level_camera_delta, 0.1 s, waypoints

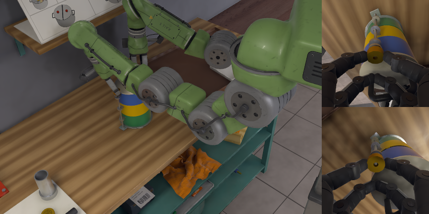R -131 810 1109, -7 100 -1, 17 0 -99, 17, tips 18 -15 145, 18 18 146, -18 4 145, -18 -5 145. L -189 802 1006, 30 94 16, -45 0 89, 17, tips 19 16 146, 18 -17 145, -18 -5 145, -18 4 145. Base. Camera 997, -4 67 74, 100 6 0

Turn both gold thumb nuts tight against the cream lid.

R497499501500520500484t501531481i502456472m500459467r500540468 L500499500500500499486t500470483i499544469m500540468r500460467
